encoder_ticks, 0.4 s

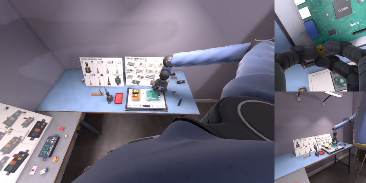R joints 80 70 -106 122 -68 -22 96, 555 -444 820, 9 -4 -100, 74 67 4, 1, tips 0 -15 158, 15 16 161, -15 0 155. Torso joints 771. Base. Head -22 54. Camera 122 -36 1577, 54 -22 -81, -37 -93 0
2959,2848,845,3434,1270,1803,3145,1,0,-15,158,15,16,161,-15,0,155,771,0,0,2048,1797,2663

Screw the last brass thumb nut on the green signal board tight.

2960,2848,846,3435,1267,1803,3150,18,0,-24,159,15,24,160,-15,17,158,771,0,0,2048,1798,2663
